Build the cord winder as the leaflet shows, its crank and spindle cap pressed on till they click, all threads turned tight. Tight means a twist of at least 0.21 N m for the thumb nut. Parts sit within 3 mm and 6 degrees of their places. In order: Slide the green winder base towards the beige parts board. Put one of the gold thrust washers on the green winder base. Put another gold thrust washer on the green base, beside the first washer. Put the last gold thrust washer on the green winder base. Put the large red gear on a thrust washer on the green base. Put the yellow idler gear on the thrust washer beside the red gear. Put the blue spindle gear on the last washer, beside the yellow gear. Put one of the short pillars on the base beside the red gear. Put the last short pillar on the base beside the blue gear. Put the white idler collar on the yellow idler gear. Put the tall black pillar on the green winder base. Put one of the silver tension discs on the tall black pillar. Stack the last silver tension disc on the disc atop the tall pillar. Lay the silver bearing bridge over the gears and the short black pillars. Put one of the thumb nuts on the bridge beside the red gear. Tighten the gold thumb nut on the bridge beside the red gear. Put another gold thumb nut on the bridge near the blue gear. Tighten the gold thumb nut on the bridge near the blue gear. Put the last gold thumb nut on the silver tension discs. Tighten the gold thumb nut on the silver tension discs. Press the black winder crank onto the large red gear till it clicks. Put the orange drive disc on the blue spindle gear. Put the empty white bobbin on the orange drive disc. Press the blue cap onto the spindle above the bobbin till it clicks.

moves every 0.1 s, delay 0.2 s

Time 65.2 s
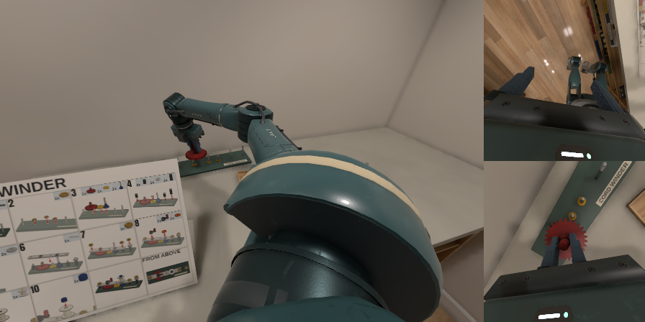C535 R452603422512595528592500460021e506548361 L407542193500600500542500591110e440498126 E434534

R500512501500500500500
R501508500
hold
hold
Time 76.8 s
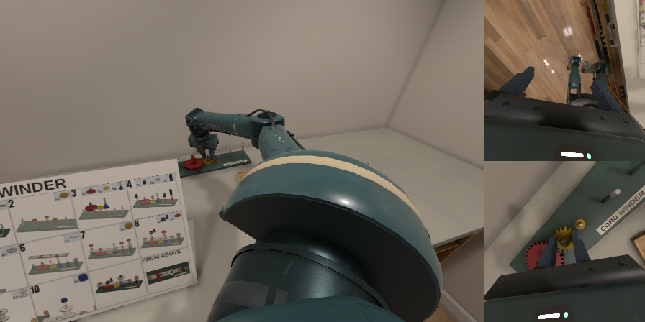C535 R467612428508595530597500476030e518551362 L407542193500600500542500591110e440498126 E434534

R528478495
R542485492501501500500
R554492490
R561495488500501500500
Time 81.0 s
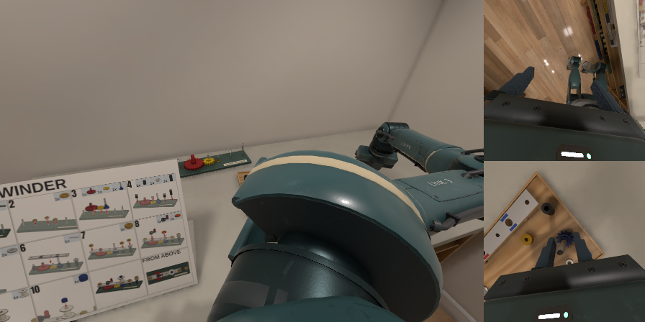C535 R621617392510595529594500466028e594551306 L407542193500600500542500591110e440498126 E434534

R500502500
hold
R500501500
R500494500
R499486500
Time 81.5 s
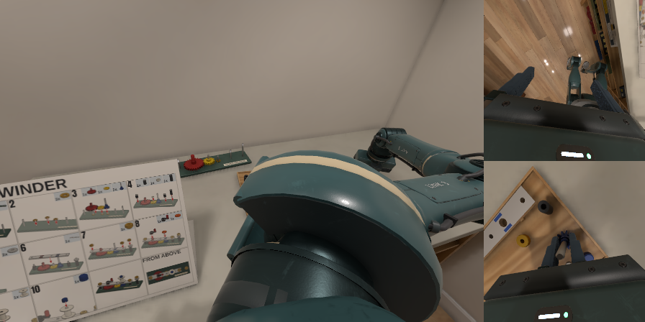C534 R621618392510595530594500466020e594551306 L407542193500600501542499591110e440498126 E434534

R493479501
R485476503e501488498
R469482508e500490502 Le500501500
R454490512e499490507
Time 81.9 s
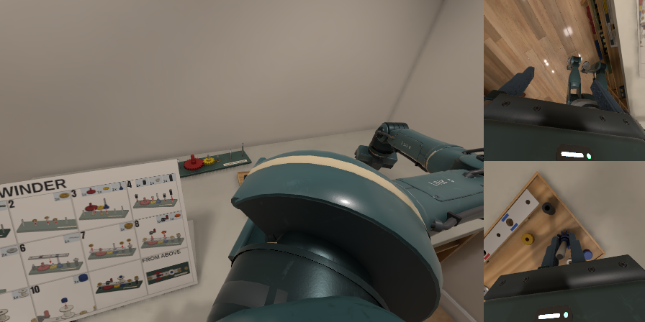C535 R618611393511595529594500466020e595548305 L407543193500600500542500591110e440499126 E434534

R444493514e497492512
R441494515e495494516
R438497516e492495523
R437497515e490493525
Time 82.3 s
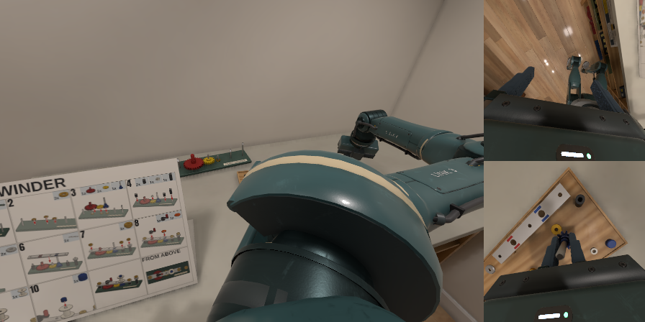C534 R595606399511595530594500466020e593543310 L407542193500600500542500591110e440498126 E434534

R438497515e487495529
R439496515e484498532
R438496515e481501534
R438496516e477502536
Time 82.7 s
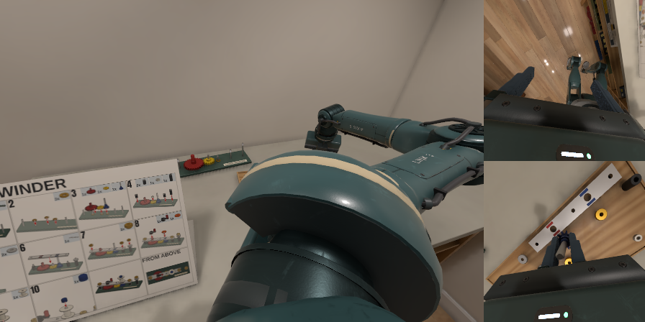C535 R567604407511595529594500466020e588540322 L407542193500600500542500591110e440498126 E434534

R439497515e473501537
R439497515e471501534
R438495515e466501535
R439494515e463504534
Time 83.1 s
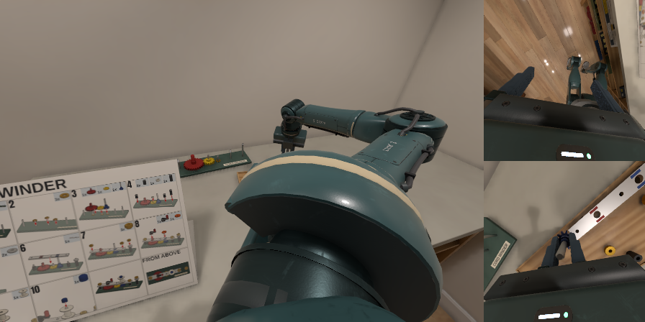C534 R540603414511595530594500466020e576541338 L407542193500600500542500591110e440499126 E434534

R438493515
R439493515500500501500
R439495515
R439497515
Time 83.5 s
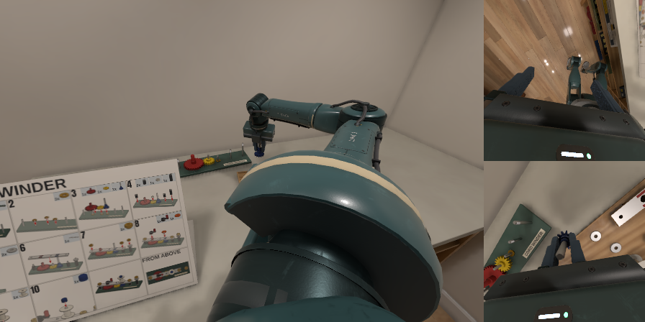C535 R516600421511595530594500466020e558543352 L407542193500600500542500591110e440498126 E434534

R439500514500500500500
R442502514
R455507511500500500500
R469512507
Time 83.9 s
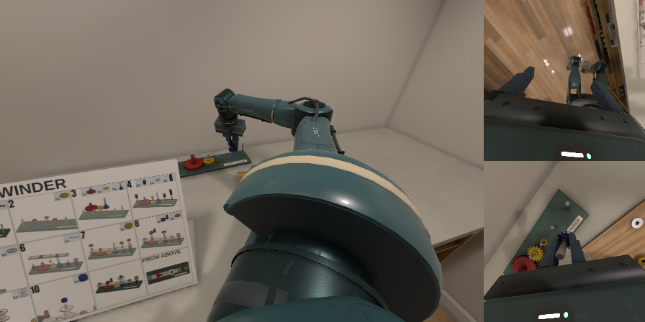C535 R486599429511595529594500465020e533545361 L407542193500600500542500591110e440498126 E434534

R484515504
R495515502
R499511501
R500507500
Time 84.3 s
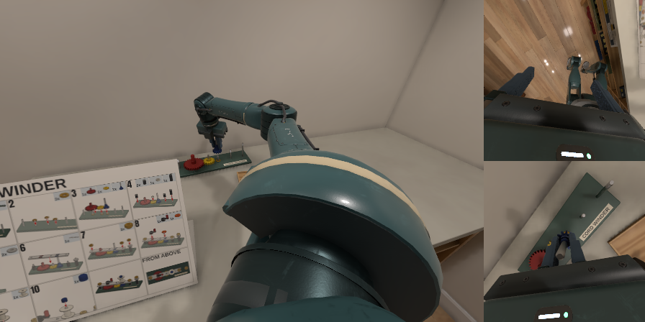C535 R477604431511595529594500466020e523547362 L407542193500600500542500591110e440498126 E434534

hold
R501501500
hold
hold
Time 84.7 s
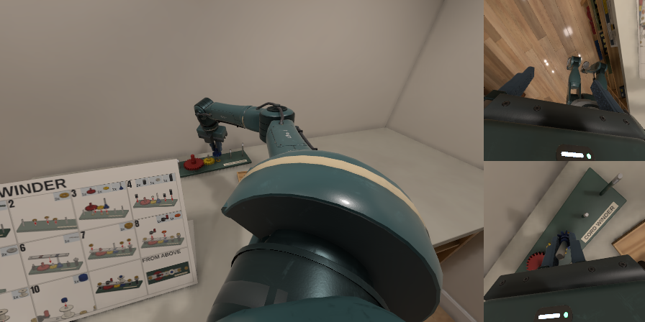C535 R477607431511595530594500466020e523548362 L407542193500600500542500591110e440498126 E434534

hold
R501500500500506500500
R501500500500512500500
R501500500499513500500
R501500499499513500500e491496500
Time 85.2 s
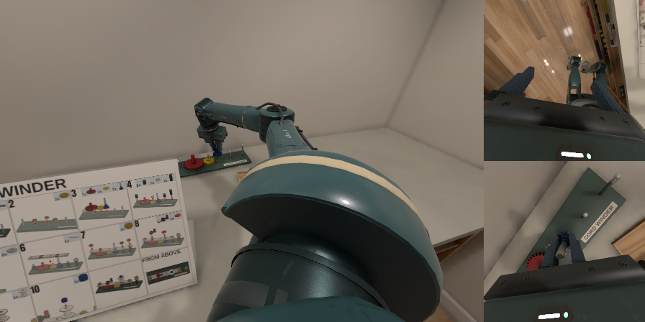C535 R477607431513595528590500457020e522548362 L407542193500600500542500591110e440498126 E434534

R501501499500508500500
R500502500
R500504500
R500505500
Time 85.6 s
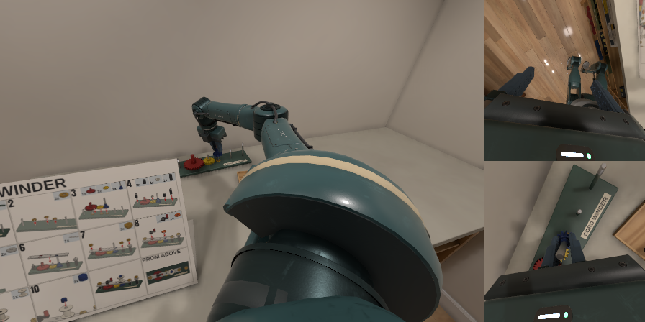C535 R478607431516595526585500447020e519547363 L407542193500600500542500591110e440498126 E434534

R500505500
R500505500
R500508499
R500509499
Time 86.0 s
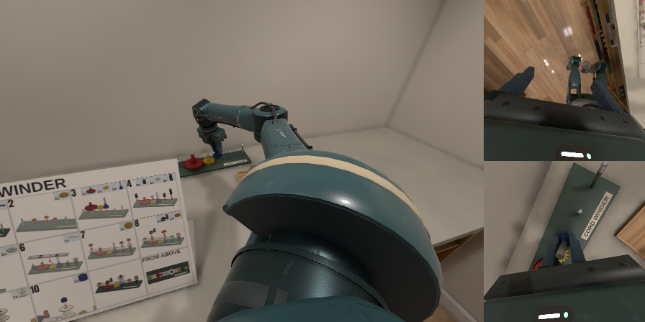C534 R478609431516595527585501447020e519548363 L407542193500600500542500591110e440498126 E434534

R500508499
R500507499
R500506499
R500505499
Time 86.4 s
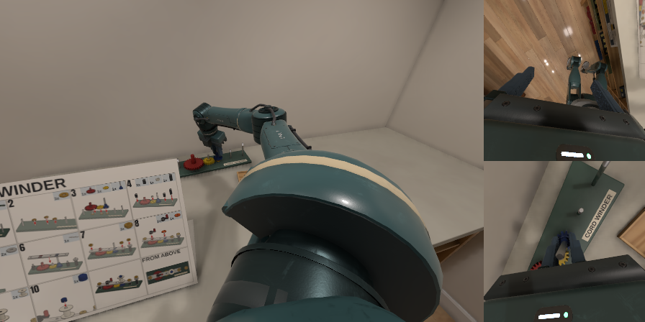C535 R478612431516595527585501447020e519549362 L407542193500600500542500591110e440498126 E434534

hold
hold
hold
R500501499499501500510
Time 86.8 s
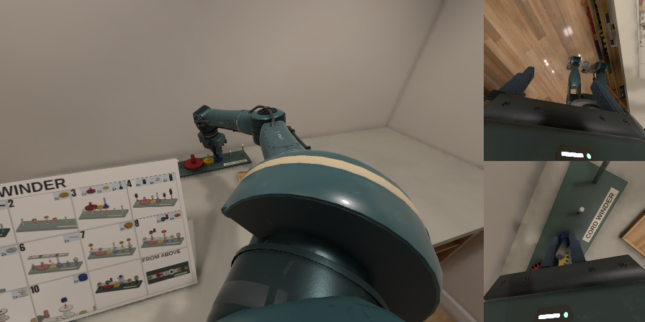C535 R478614431516595527585501447020e518549362 L407542193500600500542500591110e440498126 E434534

R500501499499501500509
hold
hold
R500494500
R500484500
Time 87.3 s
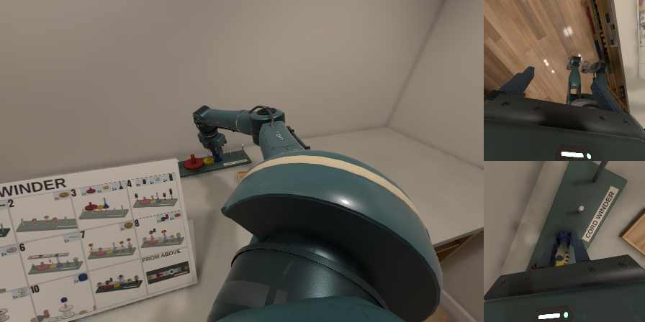C535 R478614431517595526584500446029e518549362 L407542193500600500542500591110e440498126 E434534

R500471501
R501461501
R504458500
R511461499501499499500
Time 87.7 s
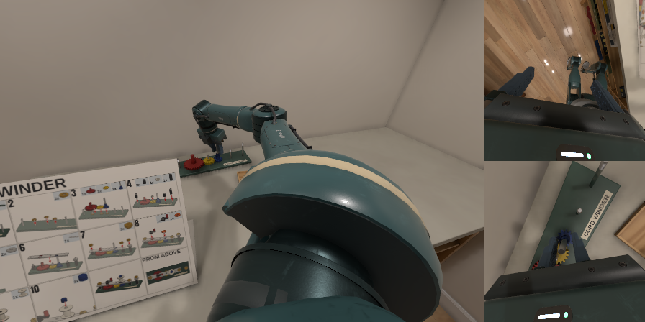C535 R478603431516595526584500446029e519546363 L407542193500600500542500591110e440498126 E434534

R524471497501498499504
R540484495500498500500
R553496494500498500500
R559502493500498500500
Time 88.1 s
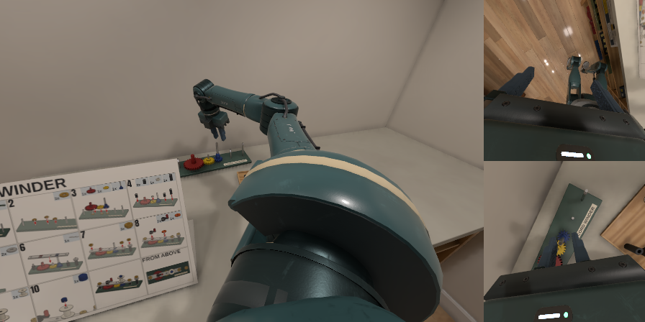C534 R486590430516595527585500448033e531543362 L407542193500600500542500591110e440498126 E434534

R561506493500497500500
R562508492500497500500
R562510492500498500500
R561511492499498500500e542501475
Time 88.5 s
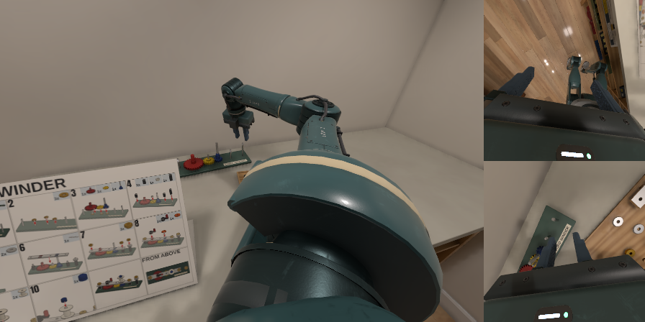C535 R512592426515595528587500451033e555543354 L407542193500600500542500591110e440498126 E434534

R561510493499497500500e538502474
R562509492500497500500e535502472
R562508492500498499500e532501472
R562508492500498499500e525504473
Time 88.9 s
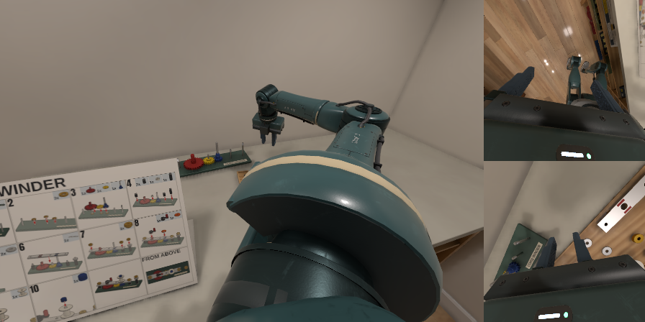C535 R542597421513595528589501455033e572543342 L407542193500600500542500591110e440498126 E434534

R562508493500497500500
R562508492500497500500
R562507492500497500500e516503478
R561507492500497500500e513506480
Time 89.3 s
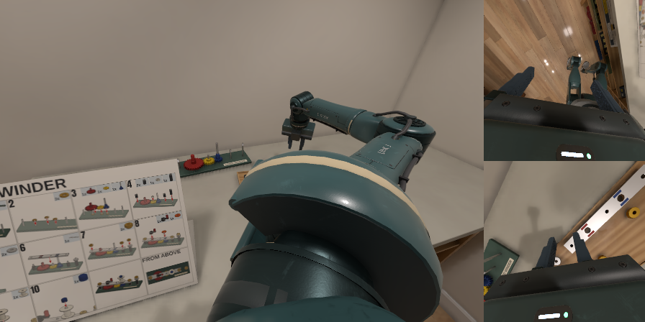C535 R567601418513595528591500459033e583544330 L407542193500600500542500591110e440498126 E434534

R562508492500498500500e510506483
R563508492500498500500e506507489
R560507492500497499500e503509494
R559508492500497499500
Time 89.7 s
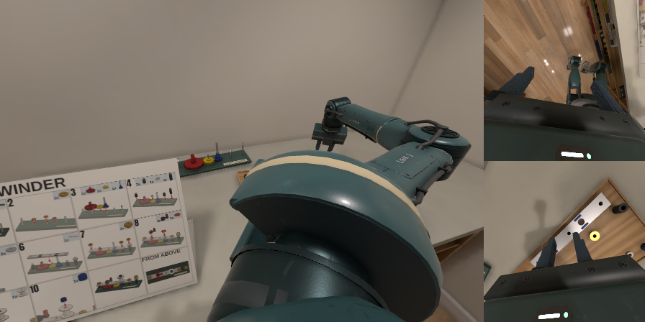C535 R598604413511595528593501463033e587547323 L407542193500600500542500591110e440498126 E434534

R550509494501498500500
R535510496
R521510498500499499500
R509508500
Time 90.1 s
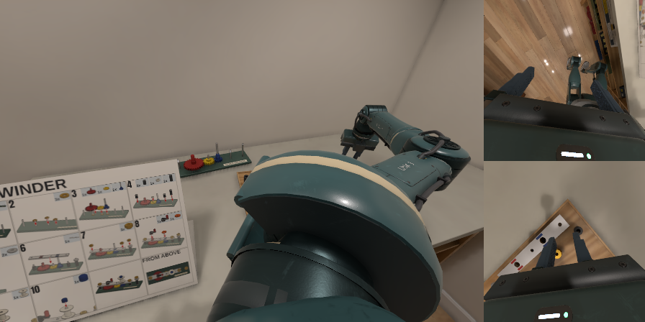C535 R619609409510595529594501466033e586551324 L407542193500600500542500591110e440499126 E434534

R502506500
hold
hold
hold
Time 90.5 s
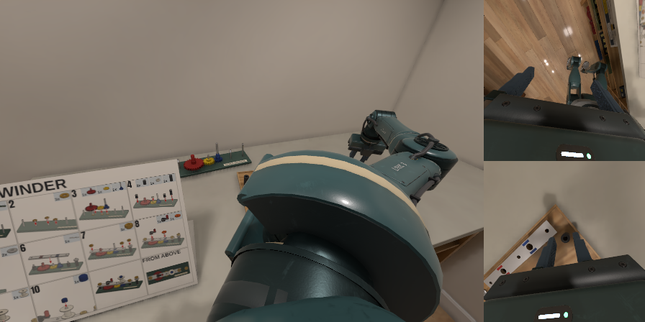C535 R622612409510595529594500466033e585552325 L407542193500600500542500591110e440499126 E434534

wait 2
R500503501
R501507501
R501511501
R501513501500500500493
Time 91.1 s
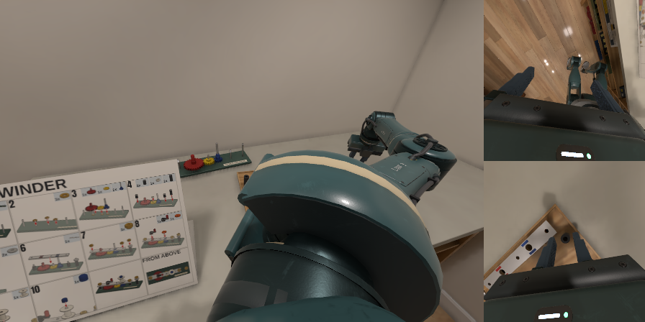C535 R622614409511595529594500466033e585553326 L407542193500600500542500591110e440499126 E434534

R500511501
R500507500500500500482
R500504499
hold
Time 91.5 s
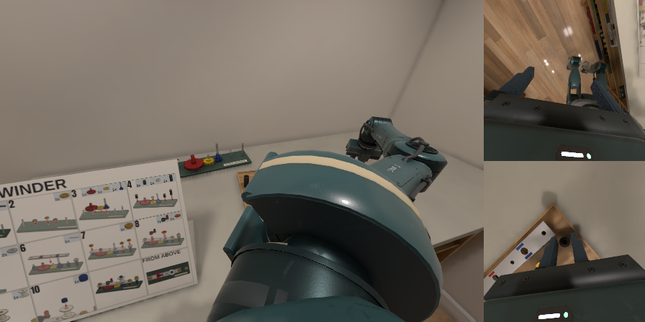C535 R622618410511595529594500466020e584555327 L407542193500600500542500591110e440499126 E434534

hold
R501501500
R501494500
R499486499
R493478499
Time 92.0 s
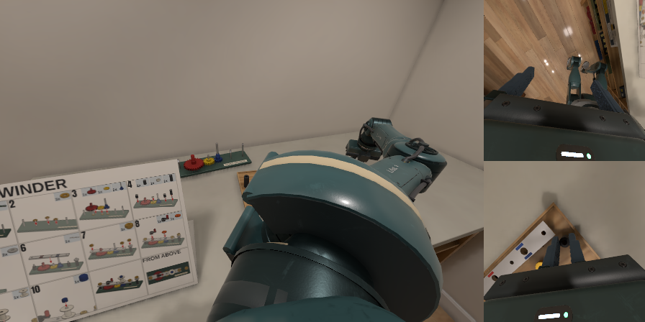C535 R622617410511595529594500466019e584554327 L407542193500600500542500591110e440499126 E434534

R486475500
R470481501e508491489
R454488501e508494487
R443493501e505496492
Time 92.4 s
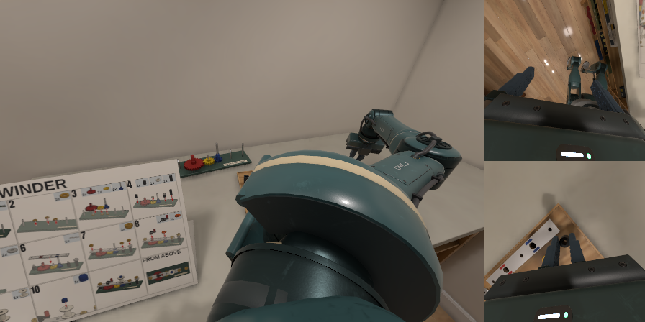C534 R615607410511595529594500466019e587549323 L407542193500600500542500591110e440498126 E434534

R437495501e502494496
R435497501e498495505
R435498501e495495510
R435497502e492494515
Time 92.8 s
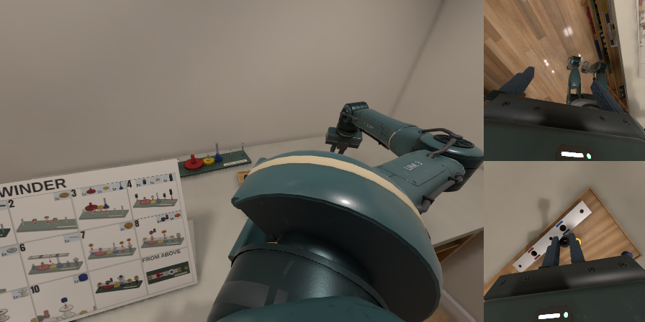C535 R592604411511595529594500466019e588546321 L407542193500600500542500591110e440498126 E434534

R436498501e489496519
R436496501e487498520
R435497501e482499526
R436497501e480499526
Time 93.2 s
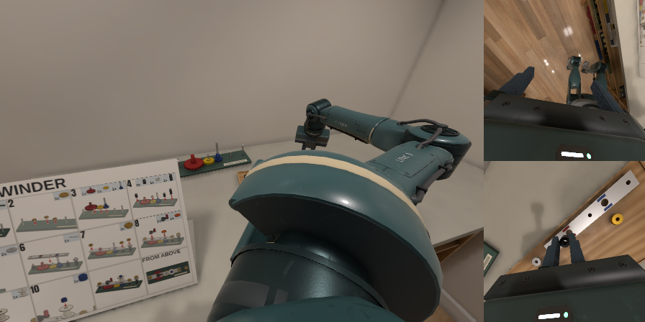C535 R563603412511595529594500466019e584545329 L407542193500600500542500591110e440498126 E434534

R436497501e475499529
R436497501e471498531
R435497501e467499530
R435496501e463500530
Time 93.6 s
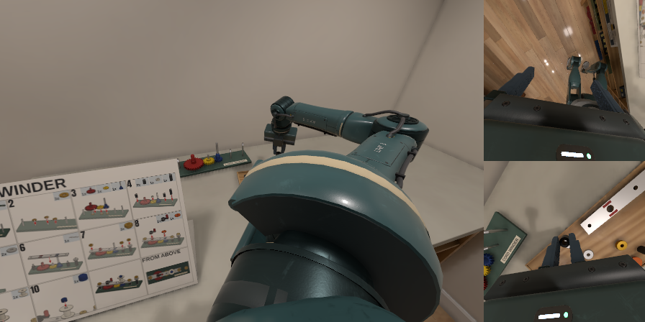C535 R534602413510595529594500466019e573544341 L407542193500600500542500591110e440498126 E434534

R436495501
R435495501
R436494501
R436494501
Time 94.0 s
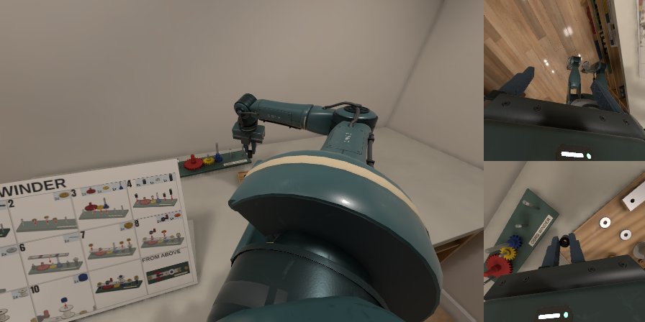C535 R502599414511595529594500466019e555544354 L407542193500600500542500591110e440498126 E434534

R436494501500500501500
R436496500
R436497500e440496508 Le500500500
R436499500500499500500
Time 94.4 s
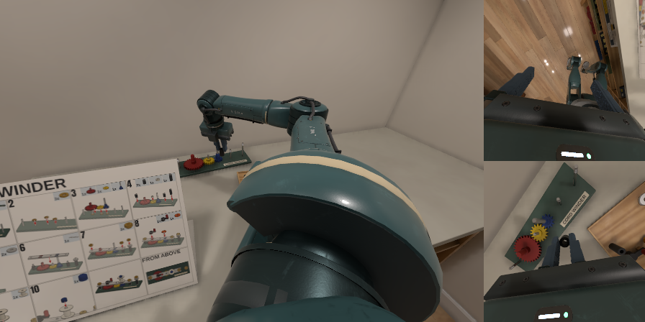C535 R477597415510595529594500466019e531544362 L407542193500600500542500591110e440498126 E434534

R437500501
R443504500500500500500
R453505500
R469508501
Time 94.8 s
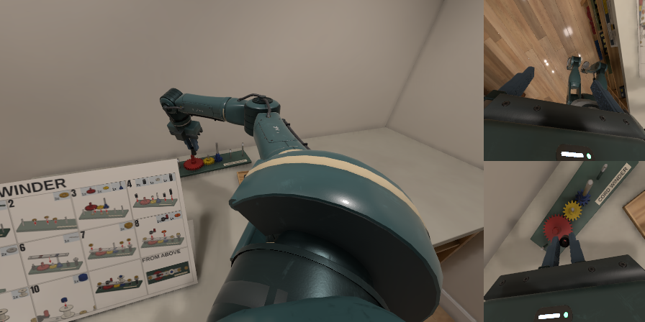C535 R449596416511595529594500467019e503543361 L407542193500600500542500591110e440498126 E434534

R485510501
R496509501
R499507501
hold
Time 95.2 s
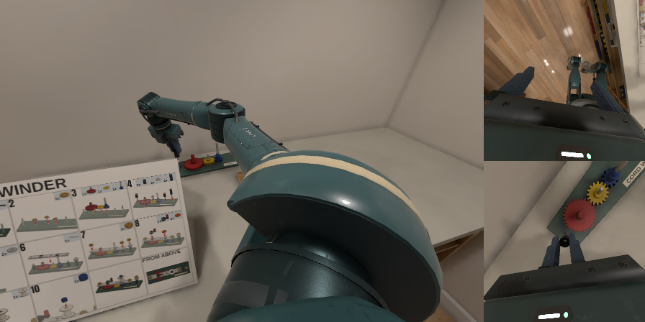C535 R437599417511595530594500466019e492545357 L407542193500600500542500591110e440498126 E434534

R500501500499500500500
hold
hold
hold
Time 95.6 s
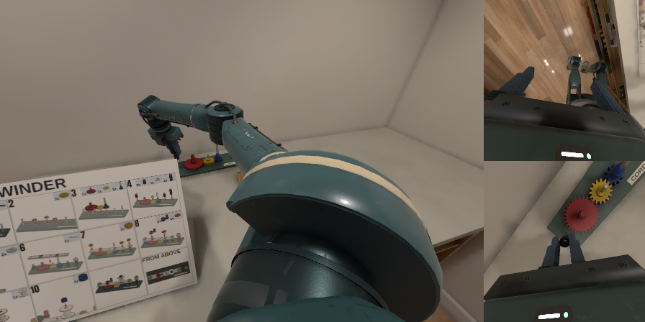C535 R437601417510595529594500466019e491545357 L407542193500600500542500591110e440498126 E434534

R501500502
R500501503
R500502502
R500503501
R500504501
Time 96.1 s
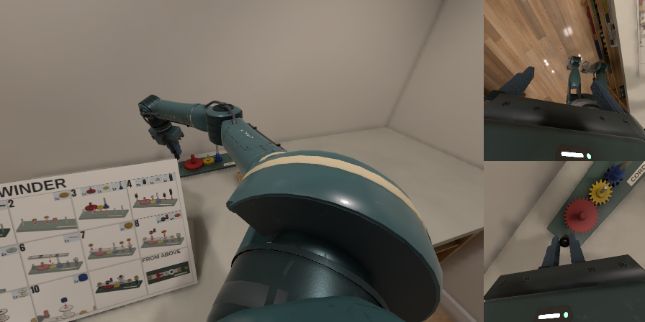C535 R437601418510595529594500466019e491545357 L407542193500600500542500591110e440498126 E434534

R499504500
R499504500
R500505500
R500507500
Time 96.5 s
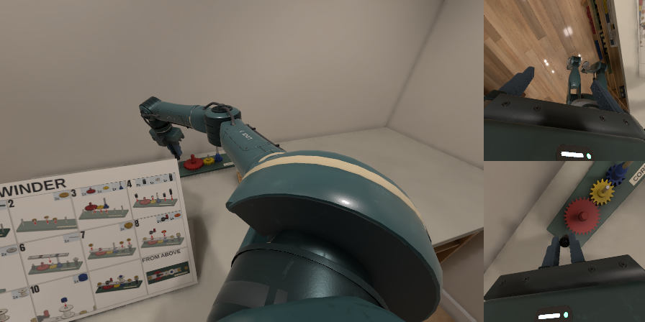C535 R437603418511595529594500466019e490546357 L407542193500600500542500591110e440498126 E434534

R500509500
R500512499
R500515500
R500517500
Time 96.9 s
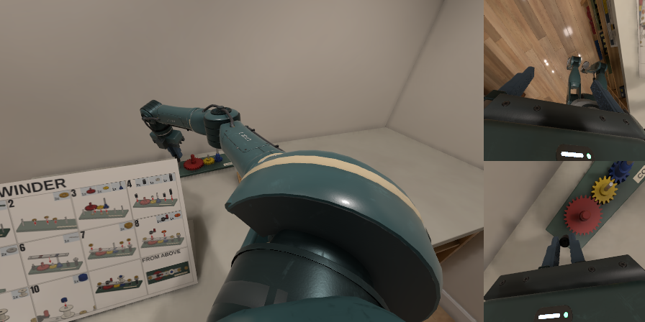C535 R437606418511595529594500466019e490548357 L407542193500600500542500591110e440498126 E434534

R501518500
R501513500
R500506500
R500502500
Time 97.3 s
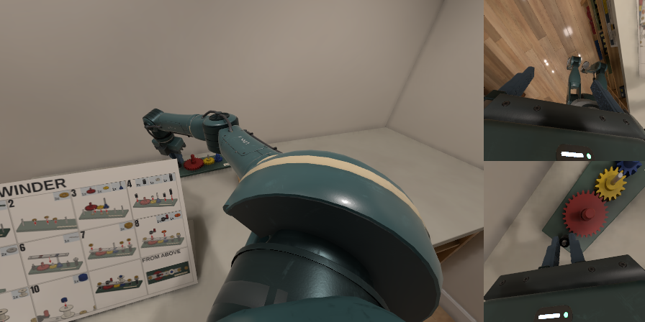C535 R437614418510595529594500467019e489551356 L407542193500600500542500591110e440498126 E434534

hold
hold
R500501500500500500510
R500501500500500500509
hold
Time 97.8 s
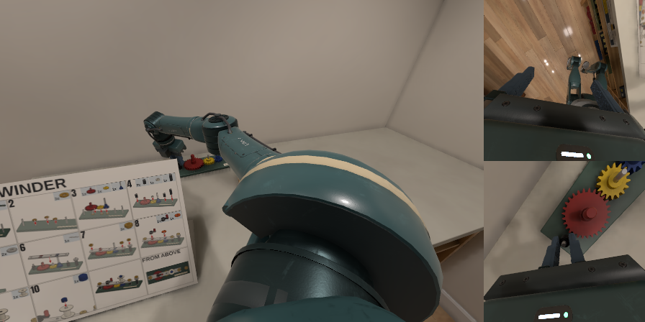C534 R437614418510595530594500466019e489551356 L407542193500600500542500591110e440498126 E434534

hold
R500494500
R500483500
R503473499500501500500
